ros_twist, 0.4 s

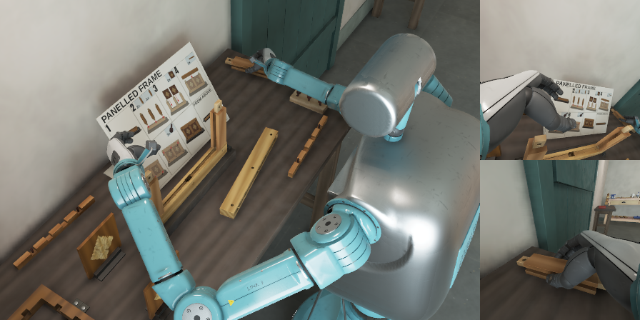R 719 -480 23, 72 1 -69, 15 -98 15, 32, tips 15 19 124, 21 68 125, 4 65 125. L 599 212 314, 8 -86 -50, -100 -9 0, 59, tips 15 -10 125, 21 -84 126, 4 -84 125. Base. Camera -57 809 1239, 35 -55 -76, -84 -54 0

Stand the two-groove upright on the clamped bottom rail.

right_twist: {linear: {x: 0.007, y: 0.008, z: 0.074}, angular: {x: -0.05, y: 0.05, z: 0.11}}
right_gripper: {position: 0.017}
right_thumb: {thumb_x: 0.001, thumb_y: 0.009, thumb_z: -0.003}
right_index: {index_x: 0.001, index_y: -0.013, index_z: -0.001}
right_middle: {middle_x: 0.002, middle_y: -0.012, middle_z: -0.001}
left_twist: {linear: {x: 0.000, y: 0.000, z: 0.000}, angular: {x: 0.00, y: 0.00, z: 0.00}}
left_gripper: {position: 0.060}
left_thumb: {thumb_x: 0.000, thumb_y: 0.000, thumb_z: 0.000}
left_index: {index_x: 0.000, index_y: 0.000, index_z: 0.000}
left_middle: {middle_x: 0.000, middle_y: 0.000, middle_z: 0.000}
cmd_vel: {linear: {x: 0.000, y: 0.000}, angular: {z: 0.000}}
